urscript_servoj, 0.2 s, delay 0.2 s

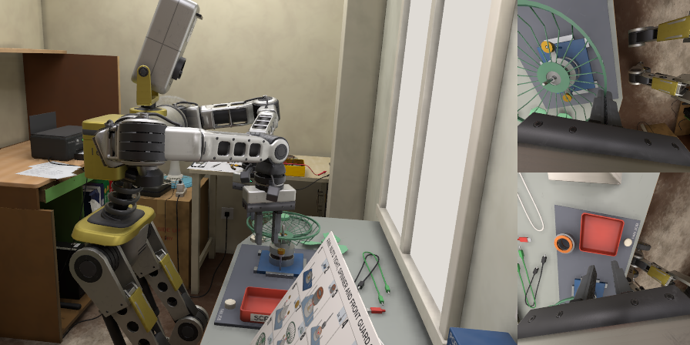R joints 113 57 -113 107 -79 82 112, 428 -264 176, 0 0 -100, -90 -43 0, 28. L joints 100 14 -102 107 -83 78 -18, 351 -9 137, 0 0 -100, -94 34 0, 2. Torso joints 383. Base. Camera 544 -1234 579, -14 96 -25, 99 16 4
servoj([1.9649, 0.9893, -1.9778, 1.8671, -1.3847, 1.4379, 1.9470]) # right
rq_move(191) # right
servoj([1.7443, 0.2359, -1.7810, 1.8661, -1.4531, 1.3649, -0.3178]) # left
rq_move(250) # left
set_torso([0.383])
set_base([0.000, 0.000, 0.0000])

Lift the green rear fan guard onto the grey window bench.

servoj([1.9525, 0.9483, -1.9702, 1.8664, -1.3821, 1.4262, 1.9855]) # right
servoj([1.8239, 0.2898, -1.6978, 1.8751, -1.3550, 1.4516, -0.3614]) # left
rq_move(255) # left
set_base([0.000, 0.000, -0.0004])
